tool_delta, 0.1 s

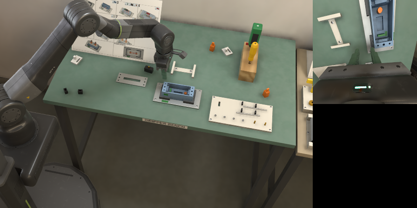R 68 1358 1181, 9 100 -2, -29 0 -96, 34. Base. Camera 1432, 1 80 60, 100 -2 0

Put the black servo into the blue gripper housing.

R445472496499494506500 B500500500
